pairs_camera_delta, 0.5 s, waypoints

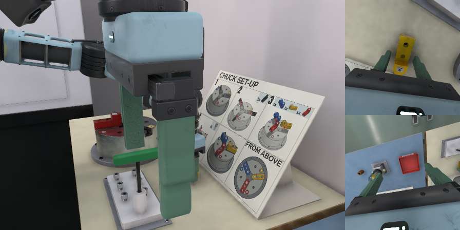R -20 41 242, 2 95 31, -36 -28 89, 110. L 39 160 767, 3 95 31, -55 -24 80, 58. Base. Camera 413, -2 -95 -31

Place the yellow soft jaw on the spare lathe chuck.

R: position x=+0 y=+0 z=+0 | L: position x=+0 y=+1 z=+0 grip=-19 | base forward=+0 left=+0 turn_left=+0.0
